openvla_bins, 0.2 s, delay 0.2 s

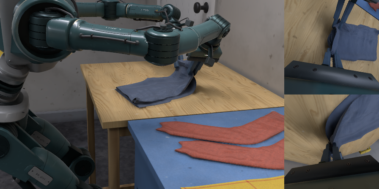R 177 -83 1270, -28 61 74, -95 -4 -32, 8. L 137 -112 1349, 13 97 -22, -89 1 -46, 8. Base. Camera 1212, 2 -94 -34

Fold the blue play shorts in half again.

128 128 128 128 128 128 11 128 128 128 128 128 128 12 128 128 128
